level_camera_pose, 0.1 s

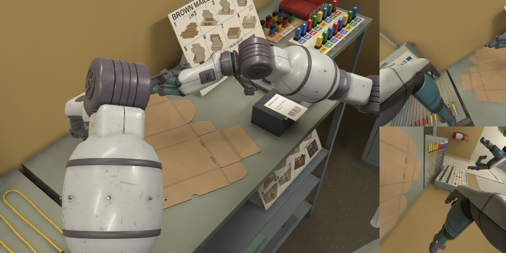R -67 702 967, -71 32 62, -66 -2 -75, 85, tips 21 -14 152, 22 129 153, 8 54 93. L -185 621 617, 0 100 0, 76 0 -65, 85, tips 22 14 152, 22 -129 152, 8 -54 93. Base. Camera 952, 0 68 74, 100 0 0
R483676492429532562434498425085t500500500i500500500m500500500 L454655404500600500576500435085t500500500i500500500m500500500 B500500500

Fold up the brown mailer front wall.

R483682487435555551434492425085
